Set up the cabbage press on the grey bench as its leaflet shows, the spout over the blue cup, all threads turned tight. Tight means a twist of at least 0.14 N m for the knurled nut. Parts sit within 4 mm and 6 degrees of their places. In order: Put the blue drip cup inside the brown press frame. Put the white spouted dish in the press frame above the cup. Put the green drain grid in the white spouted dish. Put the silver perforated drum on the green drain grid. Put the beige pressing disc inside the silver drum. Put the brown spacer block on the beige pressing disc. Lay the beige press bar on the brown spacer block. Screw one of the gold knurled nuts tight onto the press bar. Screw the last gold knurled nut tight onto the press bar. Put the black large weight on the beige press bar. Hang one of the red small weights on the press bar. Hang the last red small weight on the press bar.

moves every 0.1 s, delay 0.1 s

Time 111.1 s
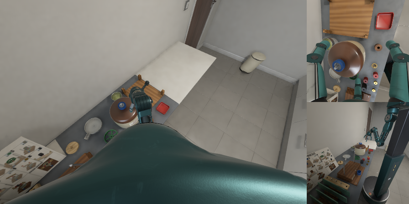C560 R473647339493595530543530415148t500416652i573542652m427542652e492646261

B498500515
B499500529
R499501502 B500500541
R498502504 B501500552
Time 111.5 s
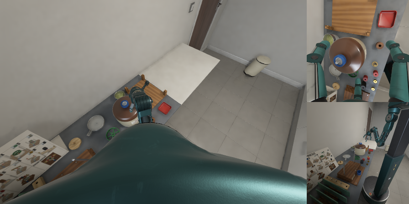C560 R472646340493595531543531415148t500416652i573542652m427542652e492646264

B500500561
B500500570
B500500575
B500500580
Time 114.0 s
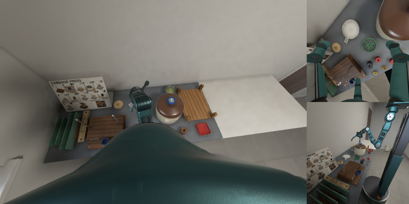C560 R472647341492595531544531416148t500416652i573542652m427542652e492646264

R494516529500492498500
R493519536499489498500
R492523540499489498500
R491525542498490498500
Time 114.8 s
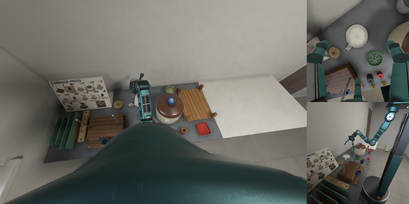C560 R466667371494598519562518423148t500416652i573542652m427542652e489639286

R491531535488505496500
R492528531489506497500
R494522523491506498500
R496516514494504498500
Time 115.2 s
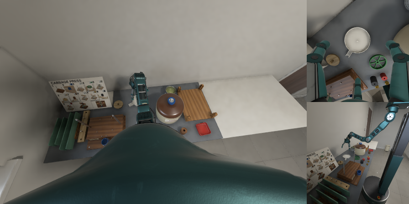C560 R463679383499600502556502417148t500416652i573542652m427542652e485628302

R498507507
R499502502
hold
hold
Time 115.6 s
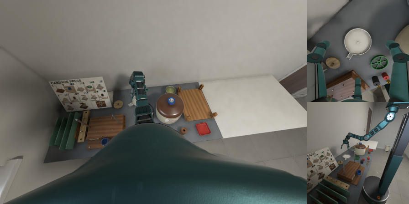C560 R462681385500600500555500416148t500416652i573542652m427542652e484625305

hold
R500505500e500504500
R500512500e500512500
R500520499e500519500
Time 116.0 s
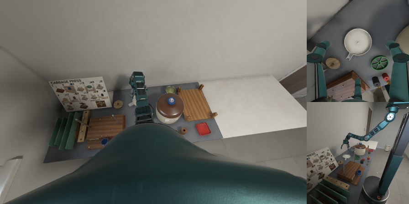C560 R462681385500600500555500416148t500416652i573542652m427542652e484626305

R500526500e500521500
R500526500e500521501
R500522500e500521501
R500519500e500521500
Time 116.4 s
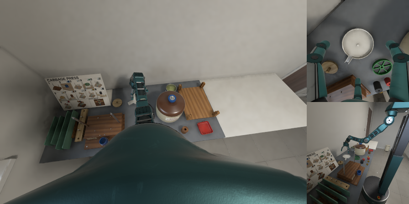C560 R462682385500600500555500417148t500416652i573542652m427542652e484626305

R500519500e500521500
R500520500e500521501
R500519500e500521501
R500514500e500519501
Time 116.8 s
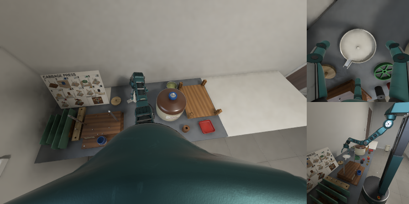C560 R462682385500600500555500416148t500416652i573542652m427542652e484626305

Re500511501
hold
hold
hold
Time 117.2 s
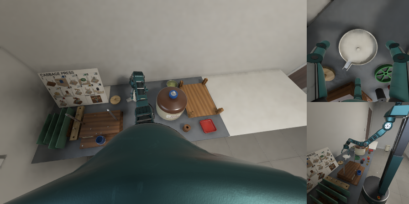C560 R462681385500600500555500416148t500416652i573542652m427542652e484626305

hold
R501512501
R502524501
R502532500499500500500
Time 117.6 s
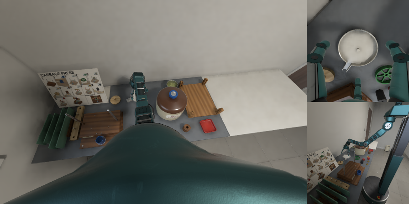C560 R462685385500600500555500416148t500416652i573542652m427542652e484625305

R501531501
R500525501
R500518500
R500510500
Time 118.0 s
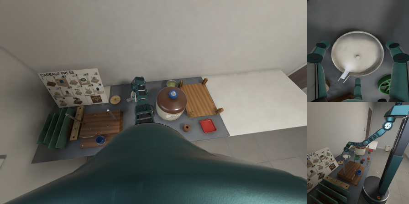C560 R463696385500600499555499417148t500416652i573542652m427542652e484623307

R500505500
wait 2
Rt500504500i497498500m503498500
Rt500506500i495497500m505497500
hold
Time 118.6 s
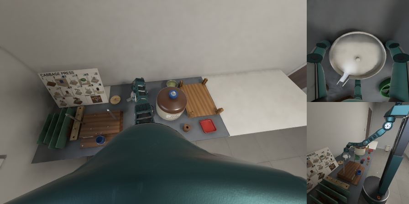C560 R463697385500600500555499417147t500418652i571541652m429541652e484623308

Rt500504500i496497500m504497500
Rt500501500i495497500m500500501
Rt500498500i498499500
Rt500503502i495497502m508496502
Rt500509503i489494503m515492503
R500498500t500513503i483490504m519489503
R500491500m517490503
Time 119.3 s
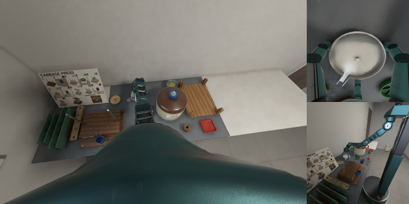C560 R463697385500600500555500417138t500422653i566538653m433539653e484623308

R500484500
R500481500
R500482499
R500487500
